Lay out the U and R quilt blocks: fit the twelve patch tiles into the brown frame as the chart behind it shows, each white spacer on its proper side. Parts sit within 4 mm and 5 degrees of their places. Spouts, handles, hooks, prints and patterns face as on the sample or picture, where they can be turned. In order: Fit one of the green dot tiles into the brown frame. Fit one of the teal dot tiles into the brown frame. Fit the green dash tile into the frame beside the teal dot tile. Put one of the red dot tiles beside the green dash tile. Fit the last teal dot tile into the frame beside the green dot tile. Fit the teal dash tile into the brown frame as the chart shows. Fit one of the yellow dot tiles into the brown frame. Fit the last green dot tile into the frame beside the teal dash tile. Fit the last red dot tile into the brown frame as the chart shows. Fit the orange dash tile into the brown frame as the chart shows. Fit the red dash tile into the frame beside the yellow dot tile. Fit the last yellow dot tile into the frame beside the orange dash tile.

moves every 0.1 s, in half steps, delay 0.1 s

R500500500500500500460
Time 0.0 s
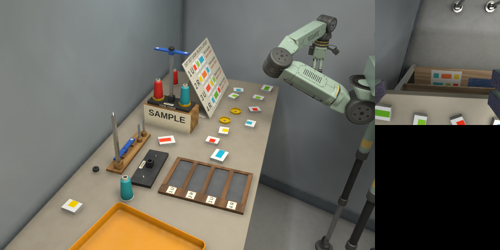C532 R660658630500600500474500403120e596620571

R489504505500494500460
R474512514500482500460
R453520526500468500460
R435528537500456500461
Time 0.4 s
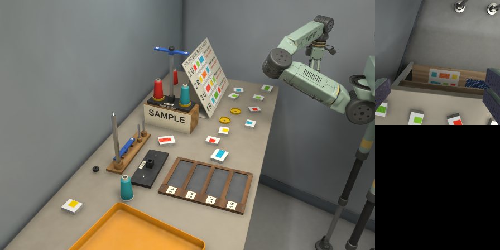C532 R654660633500600500487500401103e595621569

R423534543500448500500
R421536543500448500500
R419536544501446502500
R418538547501446502500
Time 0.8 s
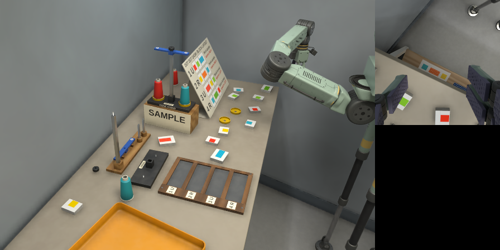C532 R637668643500600499527499404072e593623566

R418538547501444502500
R420538546503446501500
R421540543503446501500
R423544543501446502500
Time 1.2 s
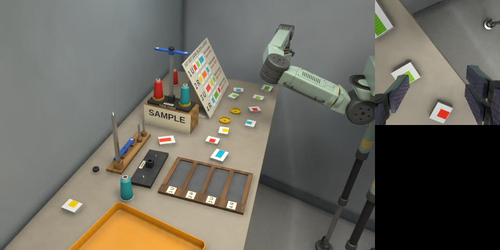C532 R619677653501600500563499423072e593626567

R427544543501448502500
R438542538501454502500
R453538526501462502500
R471532518503474501500
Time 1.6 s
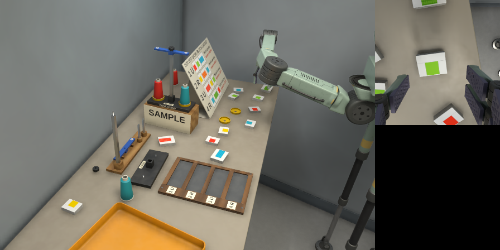C532 R605686660501600499586499450072e593630572

R485520509503484501500
hold
R501500502
hold
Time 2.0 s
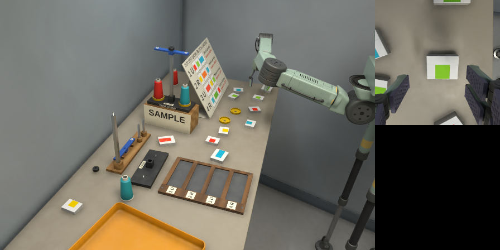C532 R603689662500600500590500456072e593631572

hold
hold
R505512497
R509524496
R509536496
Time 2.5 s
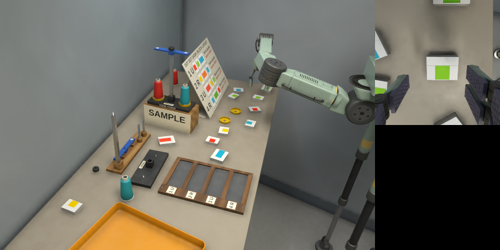C532 R604691661500600500590500456072e593632572

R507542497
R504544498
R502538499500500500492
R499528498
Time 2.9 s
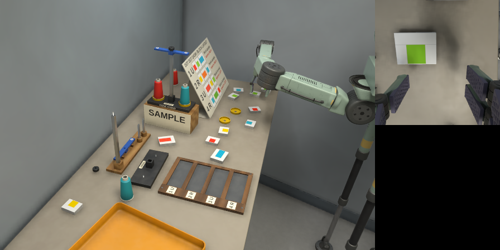C532 R606700661500600500590500456072e592636572

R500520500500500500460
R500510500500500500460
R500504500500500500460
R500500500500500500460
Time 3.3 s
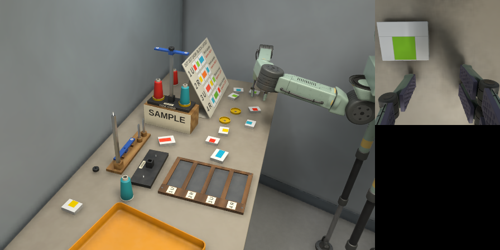C532 R606703661500600500590500456048e592637572

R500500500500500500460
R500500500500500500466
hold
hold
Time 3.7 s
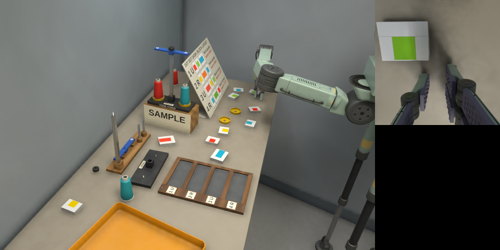C532 R605703661500600500590500456012e592637572

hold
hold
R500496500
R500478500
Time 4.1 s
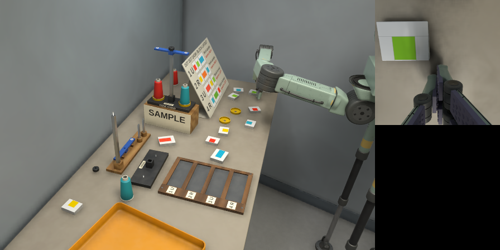C532 R605703661500600500590500456000e592637572

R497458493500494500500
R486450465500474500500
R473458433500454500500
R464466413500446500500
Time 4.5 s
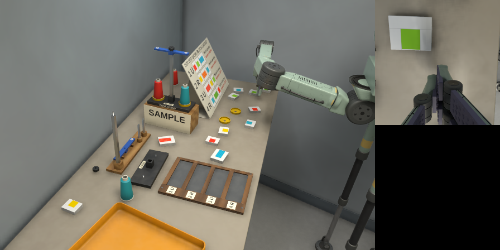C532 R603694655500600500595500468000e590631563

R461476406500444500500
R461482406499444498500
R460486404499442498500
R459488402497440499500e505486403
